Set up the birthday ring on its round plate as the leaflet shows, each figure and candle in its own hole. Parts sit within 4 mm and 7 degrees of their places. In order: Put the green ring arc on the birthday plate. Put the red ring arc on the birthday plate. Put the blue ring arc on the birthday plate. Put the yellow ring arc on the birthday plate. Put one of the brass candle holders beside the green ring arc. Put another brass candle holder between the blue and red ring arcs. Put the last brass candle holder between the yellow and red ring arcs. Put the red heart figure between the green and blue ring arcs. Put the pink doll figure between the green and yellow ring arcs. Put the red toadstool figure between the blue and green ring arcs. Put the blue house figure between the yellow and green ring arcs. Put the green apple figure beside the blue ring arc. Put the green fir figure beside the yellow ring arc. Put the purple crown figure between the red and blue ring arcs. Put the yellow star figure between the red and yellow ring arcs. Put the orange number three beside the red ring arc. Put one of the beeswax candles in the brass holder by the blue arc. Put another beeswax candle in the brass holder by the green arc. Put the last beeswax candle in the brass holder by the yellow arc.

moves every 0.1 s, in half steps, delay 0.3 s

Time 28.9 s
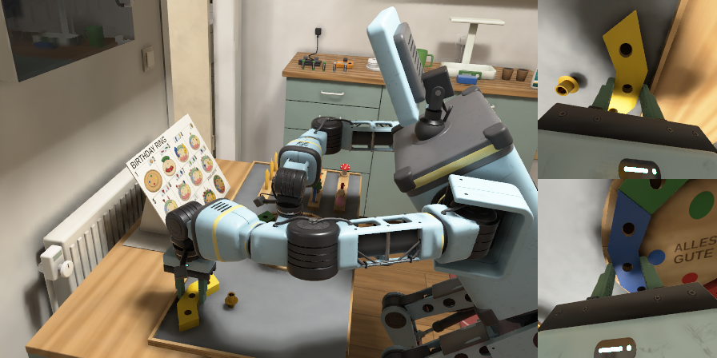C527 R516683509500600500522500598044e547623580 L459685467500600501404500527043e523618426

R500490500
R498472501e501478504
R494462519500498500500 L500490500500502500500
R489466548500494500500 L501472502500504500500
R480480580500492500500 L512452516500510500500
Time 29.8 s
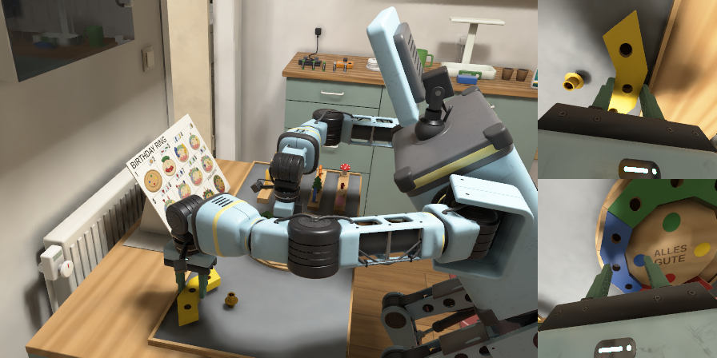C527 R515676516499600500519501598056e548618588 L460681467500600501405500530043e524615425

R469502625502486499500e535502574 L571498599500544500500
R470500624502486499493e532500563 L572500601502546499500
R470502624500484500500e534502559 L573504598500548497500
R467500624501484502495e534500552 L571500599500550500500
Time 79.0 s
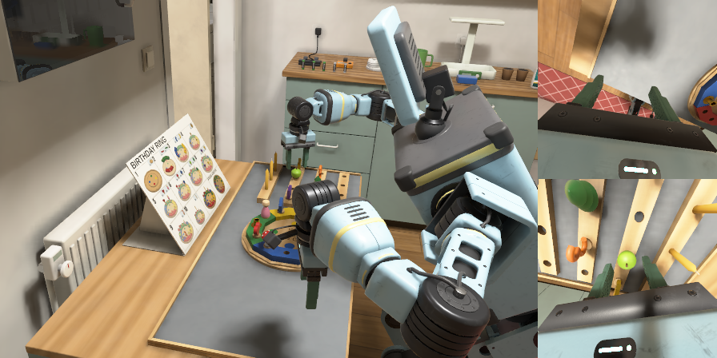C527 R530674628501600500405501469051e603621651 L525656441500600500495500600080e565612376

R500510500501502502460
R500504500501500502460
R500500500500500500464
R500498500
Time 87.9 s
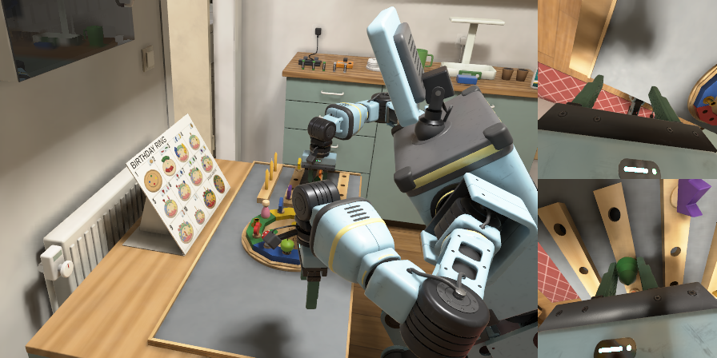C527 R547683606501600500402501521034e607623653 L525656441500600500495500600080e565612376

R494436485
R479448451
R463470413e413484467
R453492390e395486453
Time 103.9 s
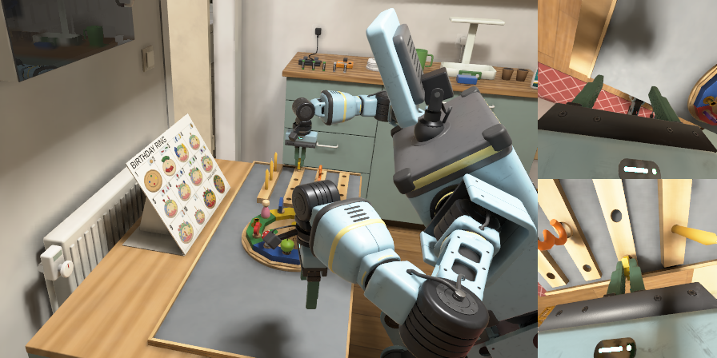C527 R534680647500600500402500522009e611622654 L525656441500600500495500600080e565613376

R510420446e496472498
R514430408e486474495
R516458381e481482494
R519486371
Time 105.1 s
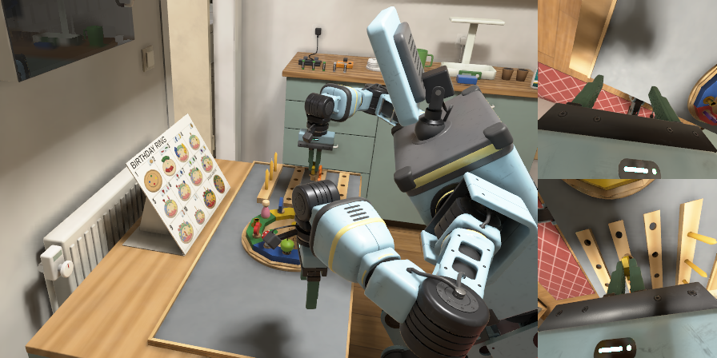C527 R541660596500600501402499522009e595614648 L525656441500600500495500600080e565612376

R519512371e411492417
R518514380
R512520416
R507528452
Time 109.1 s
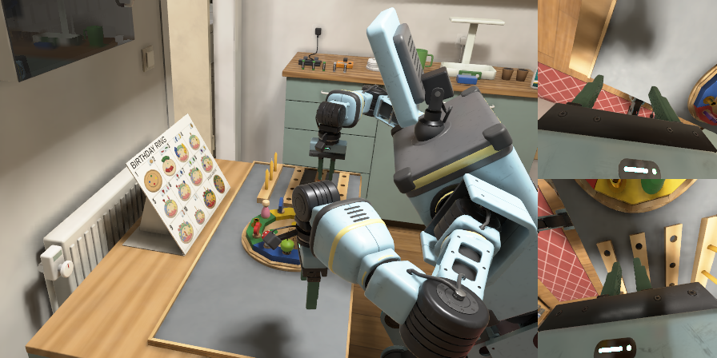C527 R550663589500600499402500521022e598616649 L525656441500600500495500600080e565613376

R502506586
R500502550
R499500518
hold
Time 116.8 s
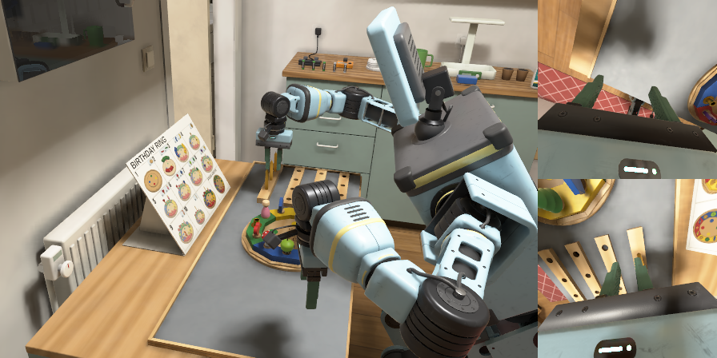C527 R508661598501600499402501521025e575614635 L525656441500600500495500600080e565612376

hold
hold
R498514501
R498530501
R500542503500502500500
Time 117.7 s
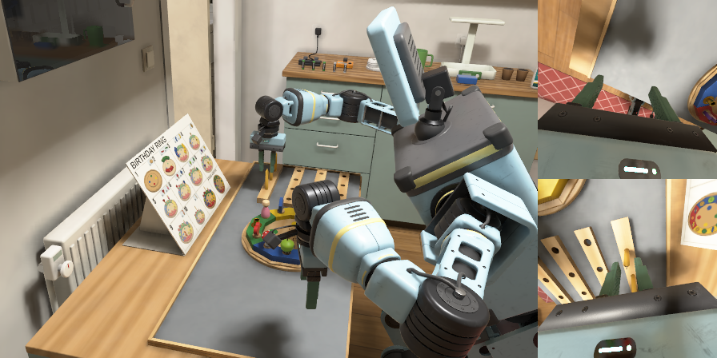C527 R503668606500600500402500522025e574617635 L525656441500600500495500600080e565612376

hold
hold
hold
R500486500
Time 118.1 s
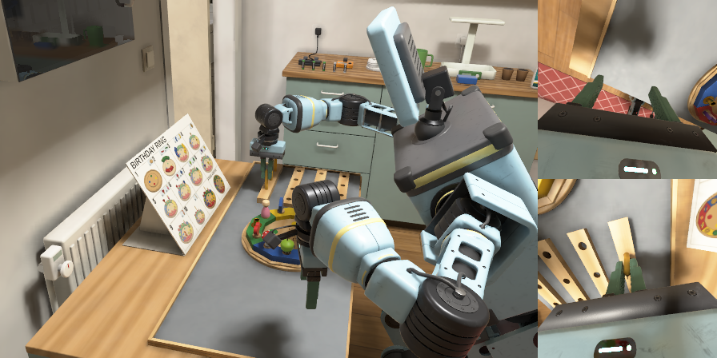C527 R503674606500600500402500522010e575620635 L525656441500600500495500600080e565612376

R500468500
R499448498e499470498
R501432494
R510412470
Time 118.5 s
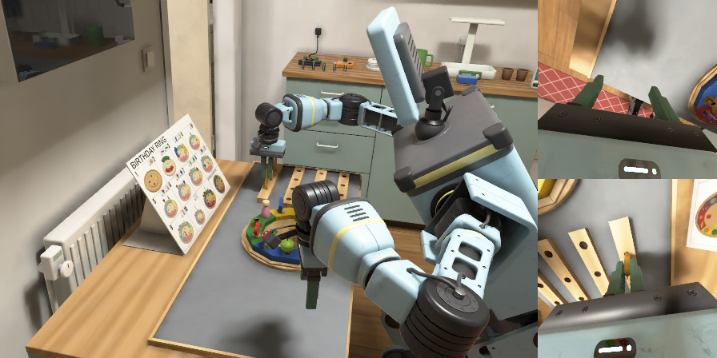C527 R503672606500600500402500522010e575620635 L525656441500600500495500600080e565612376

R518404440
R527424405
R535456379502498499500e473470467
R540482369e471480464
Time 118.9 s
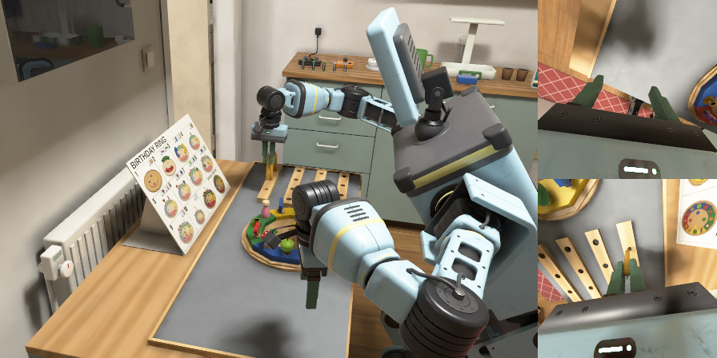C527 R504655602500600500402500522010e574613634 L525656441500600500495500600080e565613376

R540496366e466486458
R540506366e458496447
R540506366e458490439
R540506366
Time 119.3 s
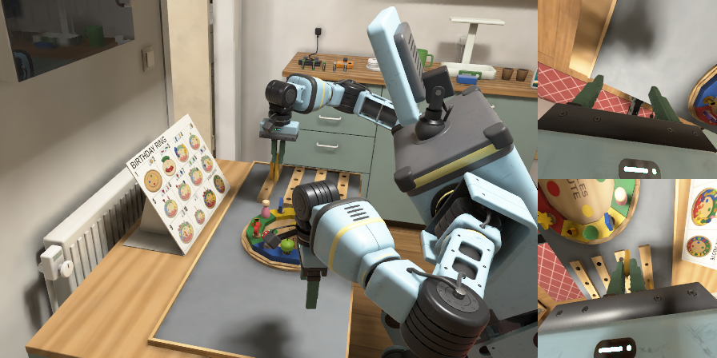C527 R512647576499600501402499521010e569606627 L525656441500600500495500600080e565612376

R539504364
R537504365
R538506367e464492407
R538514370e470492403
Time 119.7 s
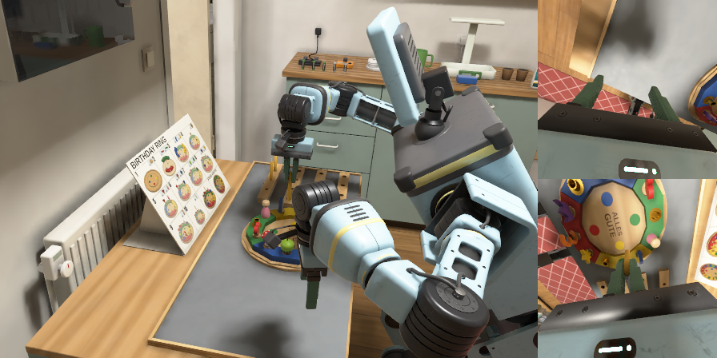C527 R520648546500600501402499521010e559604614 L525656441500600500495500600080e565612376

R535522382e477500408
R523534421497500500500e485514439
R512542459
R502528486
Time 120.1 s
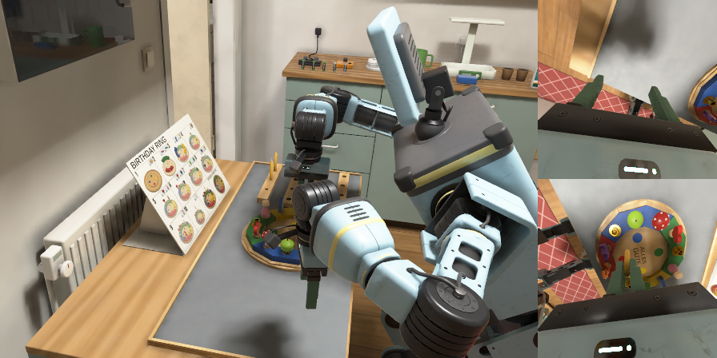C527 R528650517500600501402499521010e551603593 L525656441500600500495500600080e565612376

R500512497
hold
hold
hold
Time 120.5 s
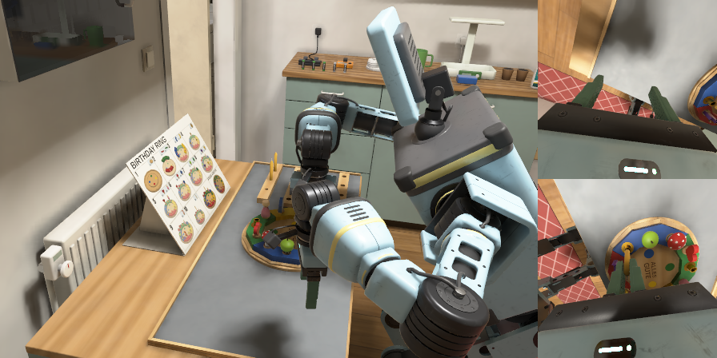C527 R531656509500600500402500521010e549606584 L525656441500600500495500600080e565612376

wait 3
R500500503
hold
R500500500
hold
R500504500
R501512504
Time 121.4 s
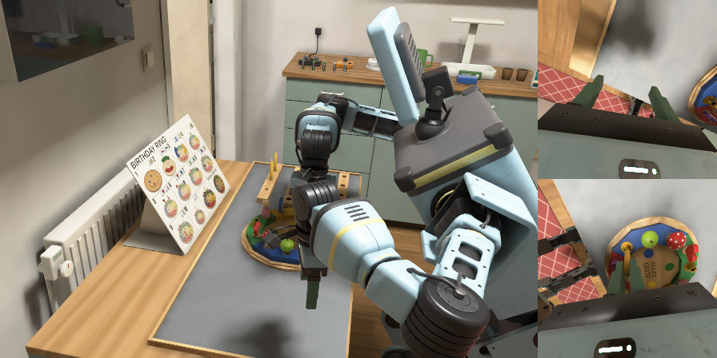C527 R530657509500600500402500521010e549606584 L525656441500600500495500600080e565612376

R501516504
R501518502
R500520500
R500522500
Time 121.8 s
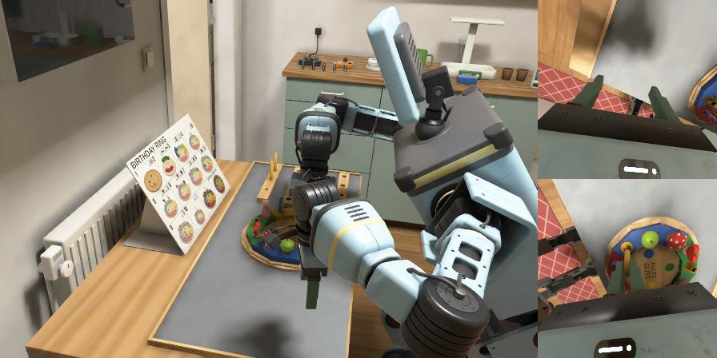C527 R530658510500600500402500521010e549607585 L525656441500600500495500600080e565612376

R500522500
R500518500
R500512500
hold
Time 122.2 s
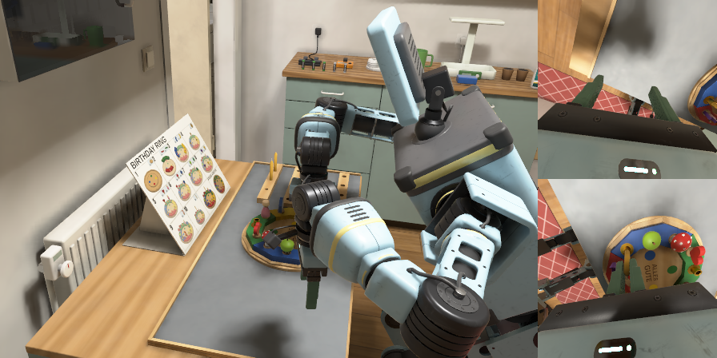C527 R531661510500600500402500521010e548609585 L525656441500600500495500600080e565612376

hold
R500504500502500499510
hold
hold
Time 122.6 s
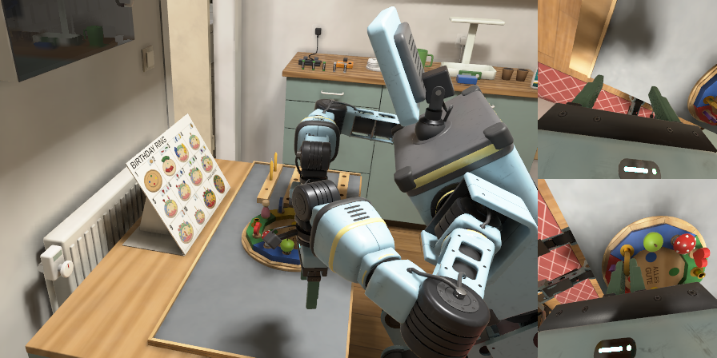C527 R531664510500600500402500521010e548610585 L525656441500600500495500600080e565612376

hold
R500486500
R500466500
R500438503e506462501
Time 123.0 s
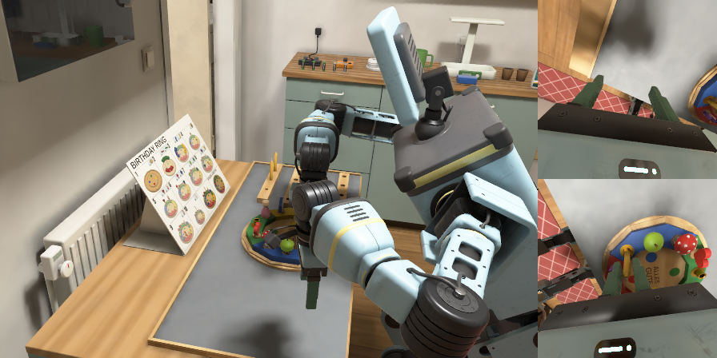C527 R531665510500600501402500521020e548611585 L525656441500600500495500600080e565612376

R499410508e509448506
R492408533e515452526
R485436571e517474557
R477472604500500500500e523496588
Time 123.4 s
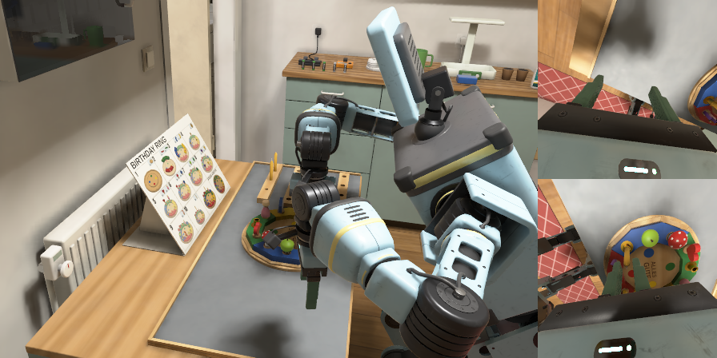C527 R530655510500600500402500521020e549607585 L525656441500600500495500600080e565612376

R473502622e528510599
R474518626e533520602
R474524626e540528597
R473524625500500500503e546522588
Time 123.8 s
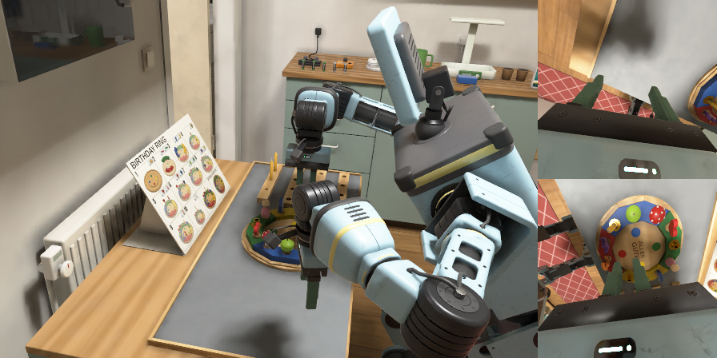C527 R527643527500600500402500521020e552600596 L525656441500600500495500600080e565612376

R473526625 Le500498500
R472526627
R472528627
R471520626e549514556
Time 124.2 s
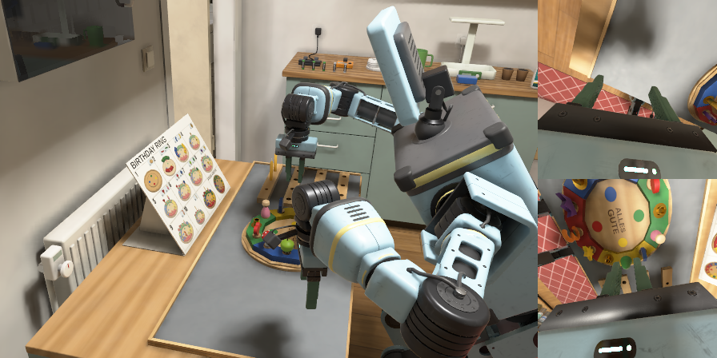C527 R521648555500600500402500521023e561605617 L525656441500600500495500600080e565612376

R472524627e550512550
R472524627501500502503e543512541
R472526627e538516534
R472526623e528514524
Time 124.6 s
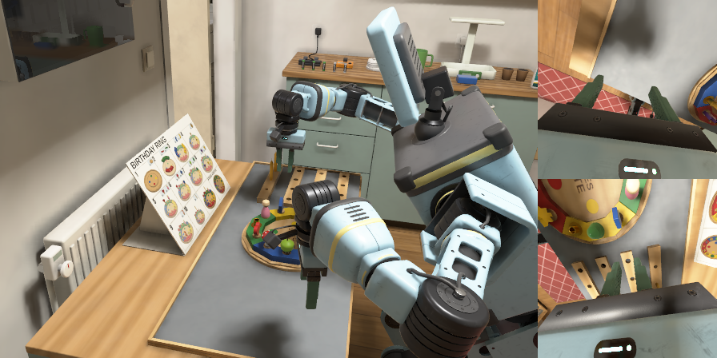C527 R516654583500600500402500521023e572611631 L525656441500600500495500600080e565612376

R473524622e520512517
R477520604e513508510
R485516574
R489508543
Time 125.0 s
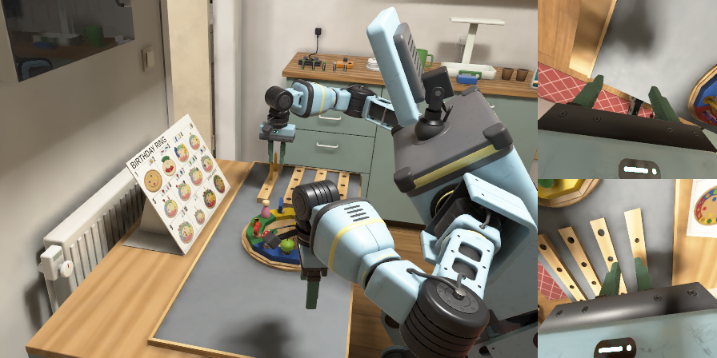C527 R511659607500600500402500521026e580614639 L525656441500600500495500600080e565613376

hold
hold
hold
hold
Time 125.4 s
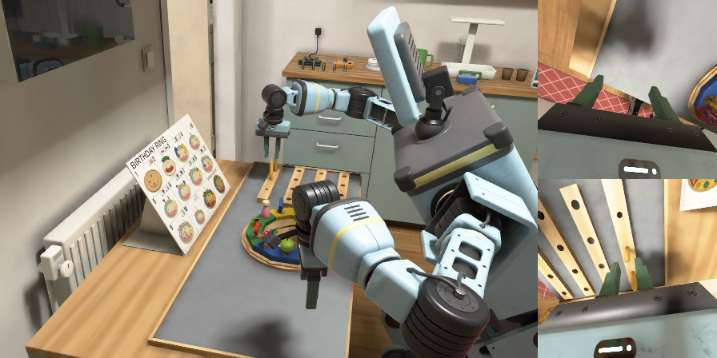C527 R507662625500600500402500521026e582615641 L525656441500600500495500600080e565612376

R500500500
R500504500
R500516500
R502530499502502499500
R502542499
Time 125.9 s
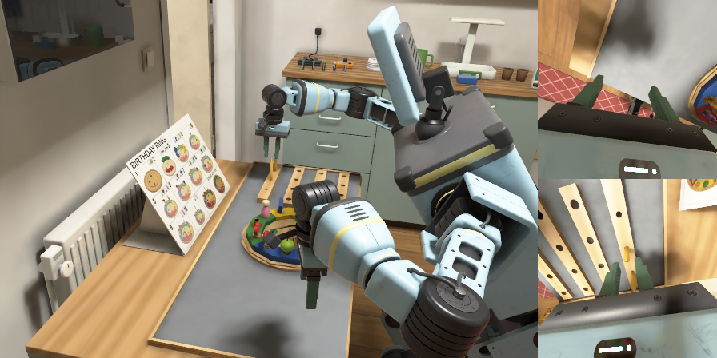C527 R507662624500600500402500521026e582615641 L525656441500600500495500600080e565612376

R500544500
R500536500
R500522500500500500474
R500510500
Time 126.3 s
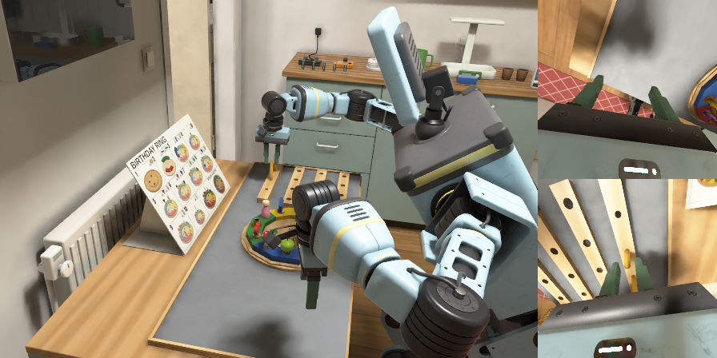C527 R507669624501600501402500522026e582618641 L525656441500600500495500600080e565612376

hold
hold
R500498500
R500486500
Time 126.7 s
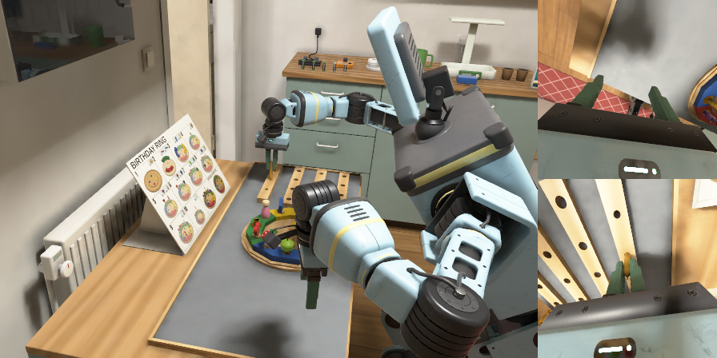C527 R507674624501600501402500522010e582620641 L525656441500600500495500600080e565612376

R500468500
R499450498e499474498
R498436491e494468495
R496418461e485466486
R491410427e470458473
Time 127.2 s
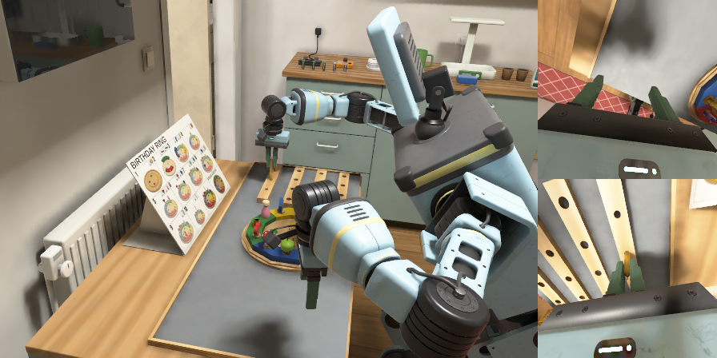C527 R507672624500600501402500522010e582619641 L525656441500600500495500600080e565612376

R485426396
R483450376
R483476366
R482488364e446484438
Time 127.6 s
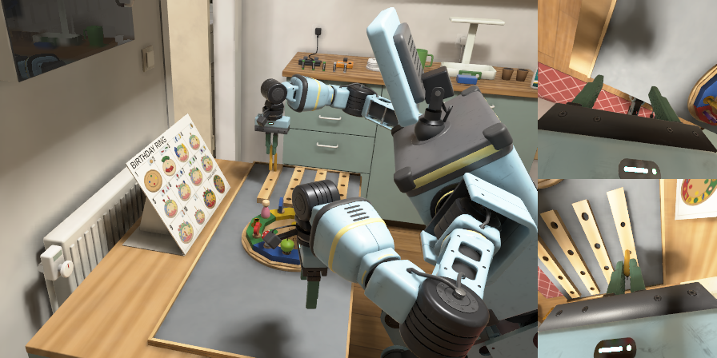C527 R507656619500600501402500522010e579611638 L525656441500600500495500600080e565612376

R482492361497498500500e445482429
R480492363
R480496363
R482500364
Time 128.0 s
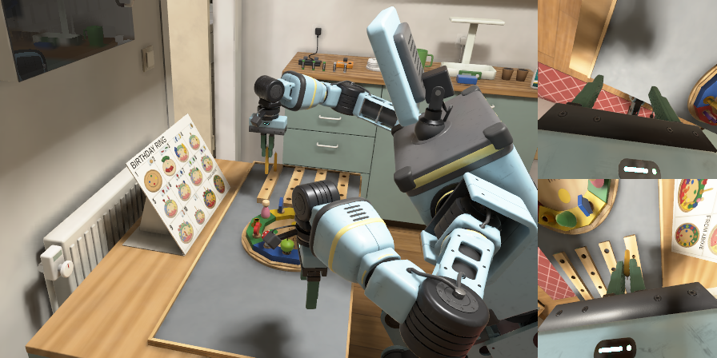C527 R503647592500600501402500522010e567607626 L525656441500600500495500600080e565612376

R482518371e461500410
R484540388
R489552428
R495550469
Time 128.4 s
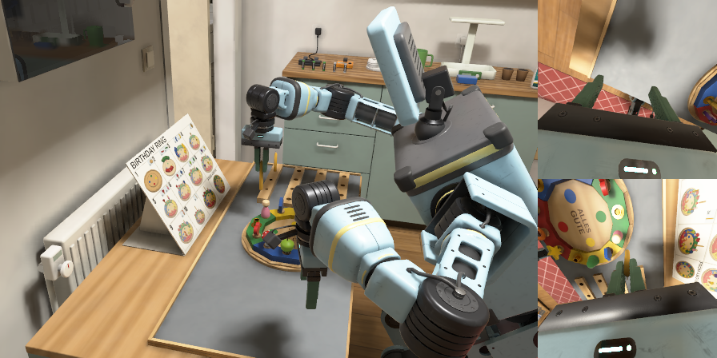C527 R498646558501600500402501521010e555605607 L525656441500600500495500600080e565612376

R498532494
hold
hold
hold
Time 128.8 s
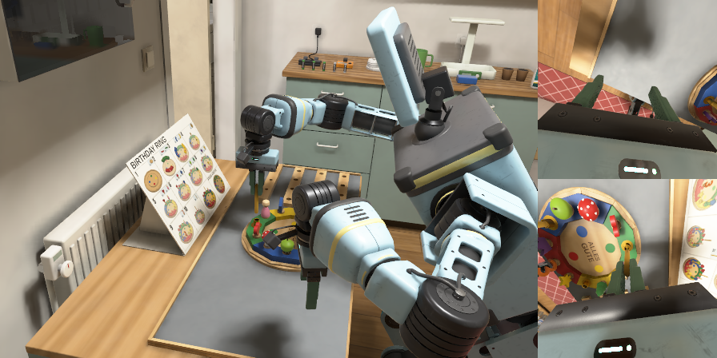C527 R495655541500600500402500521010e550609594 L525656441500600500495500600080e565612376

R501508502
R504518502
R503522500
R500518500
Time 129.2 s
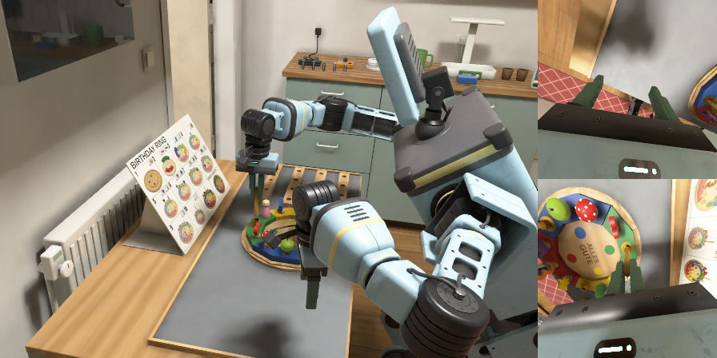C527 R495656541500600500402500521010e550610595 L525656441500600500495500600080e565612376

R500520500
R500524500
R500522500
R500514500
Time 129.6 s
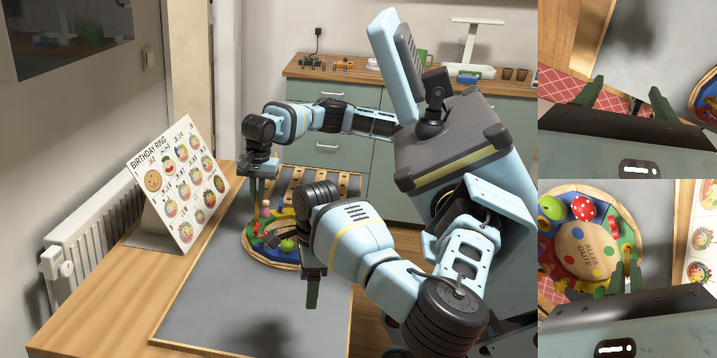C527 R496660542500600500402500521010e550612596 L525656441500600500495500600080e565612376

R500506500501500502500
hold
hold
R500504500500500500510
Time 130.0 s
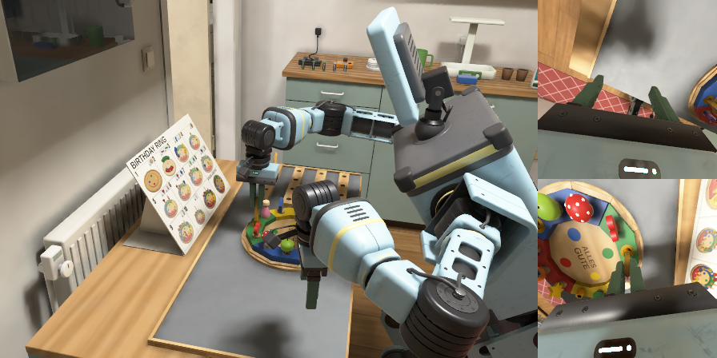C527 R496664542500600500402500521010e550615596 L525656441500600500495500600080e565612376

hold
hold
R500500500
R500496500
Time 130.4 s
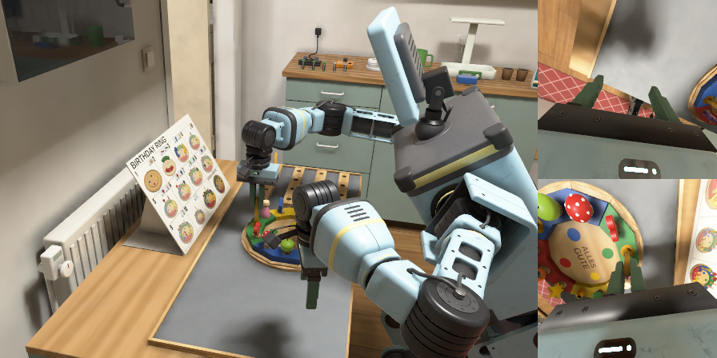C527 R496664542500600501402499521011e550615596 L525656441500600500495500600080e565612376

R500478500e500480497
R500454500
R501422504
R503406518
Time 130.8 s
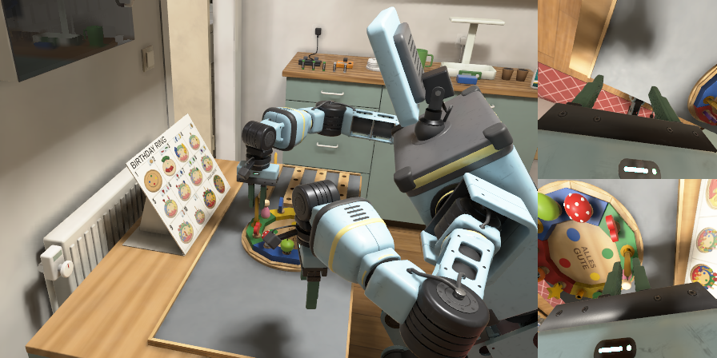C527 R496665542500600501402499521020e550615596 L525656441500600500495500600080e565612376

R507420552
R512454590e526478565
R517490617e539494590
R519514626499500498503
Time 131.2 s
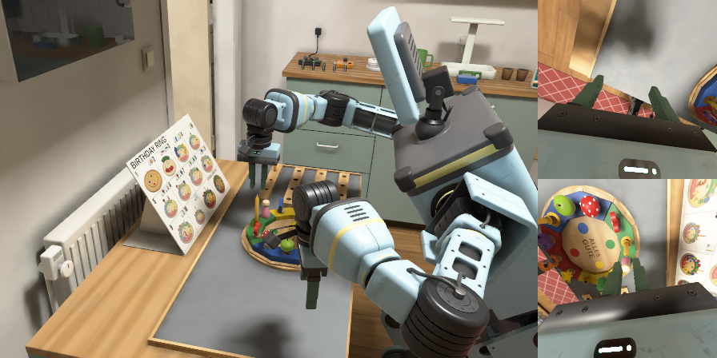C527 R496647544499600500402499521020e551607596 L525656441500600500495500600080e565612376

R518526629
R518530629502500499504
R518528629e553518575
R520528627e556514568
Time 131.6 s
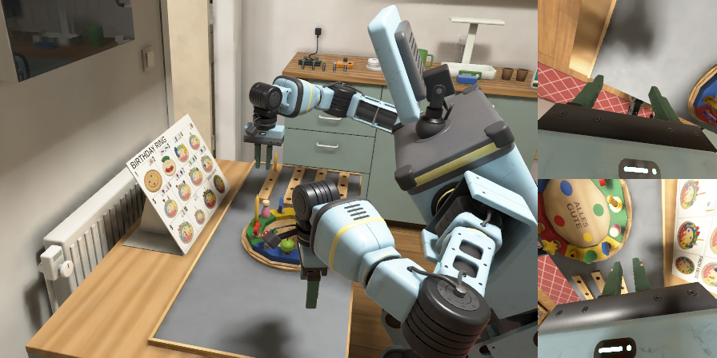C527 R500646569500600500402500521023e559605613 L525656441500600500495500600080e565612376

R520528627500500500500e559518563
R519526626e555518554
R518530629e555516547
R517528627e551512539
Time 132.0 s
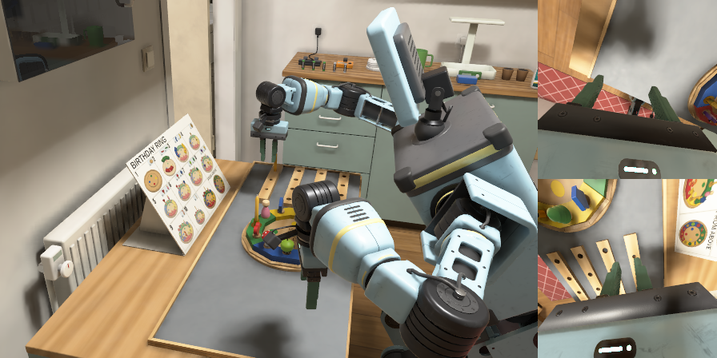C527 R504652597500600500402500521024e570610630 L525656441500600500495500600080e565613376

R519526626e544512532
R517528617500500500500e539514526
R511520589
R510514560
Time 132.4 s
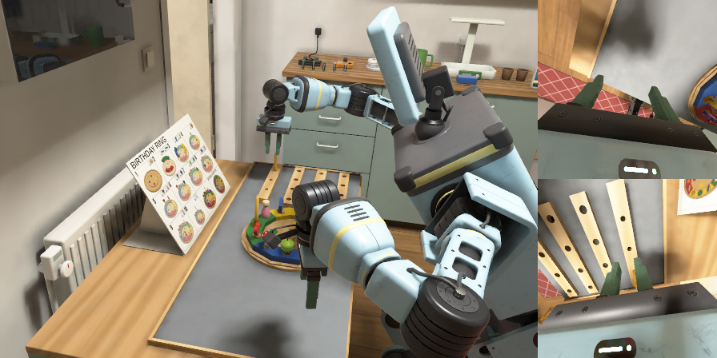C527 R508658622500600500402500521024e582613640 L525656441500600500495500600080e565612376

R504506529
hold
hold
hold
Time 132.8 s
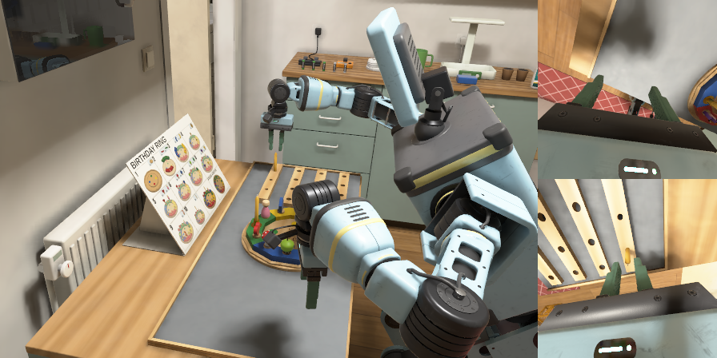C527 R511663642500600500402500521024e588616644 L525656441500600500495500600080e565613376

hold
hold
R500514497
R499532496502502499500
R500544497
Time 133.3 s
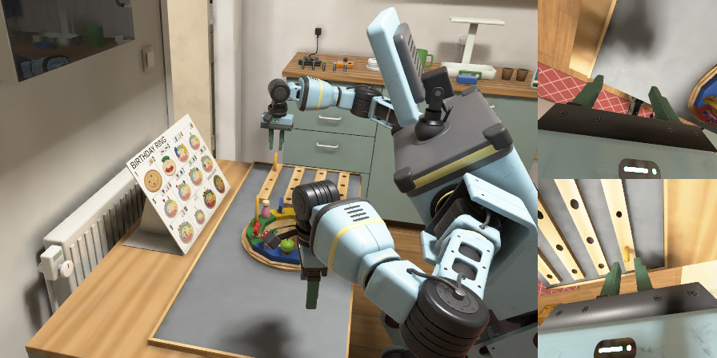C527 R511663643500600500402500521024e588616645 L525656441500600500495500600080e565613376

R500544500
R500534500
R500522500498500501476
R500510500
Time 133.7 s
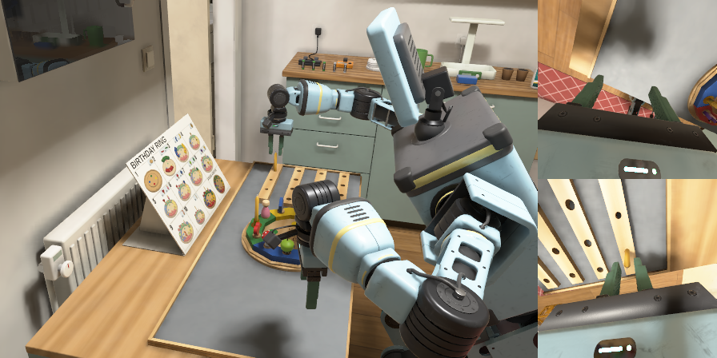C527 R511668642501600501402500522024e588618645 L525656441500600500495500600080e565613376

R500504500500500500500
hold
R500498500
R500486500
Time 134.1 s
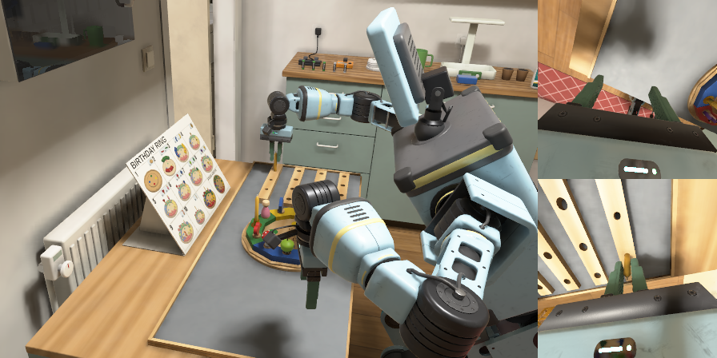C527 R511673642500600500402500522011e588620645 L525656441500600500495500600080e565613376

R500470500
R500450500e499474498
R502438493
R514438462
